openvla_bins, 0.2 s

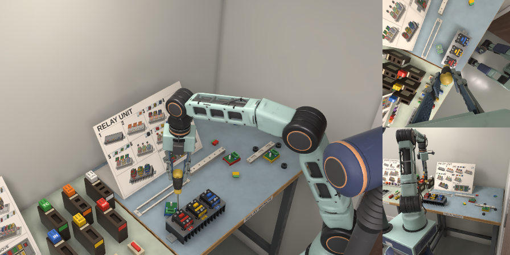R -42 146 1518, -4 76 65, 100 7 -1, 31. Base. Camera 1382, 4 -76 -65

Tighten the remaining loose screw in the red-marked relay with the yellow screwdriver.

129 128 128 131 67 76 41 128 128 128
